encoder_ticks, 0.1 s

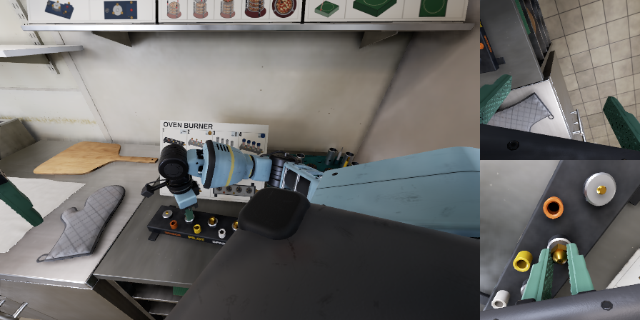R joints 69 46 -51 108 68 -105 162, 458 -264 67, 0 0 -100, 93 -38 0, 18. L joints 142 16 -99 90 -57 91 -108, 431 31 340, 0 0 -100, 0 100 0, 110. Torso joints 472. Base. Head -55 36. Camera 119 -71 538, 46 -66 -59, -82 -57 0
2838,2574,1465,3277,2822,849,3891,18,3669,2229,917,3073,1401,3084,816,110,472,0,0,2048,1422,2458

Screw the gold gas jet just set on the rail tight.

2828,2569,1477,3277,2815,843,3979,33,3669,2229,917,3073,1402,3084,816,110,472,0,0,2048,1423,2458
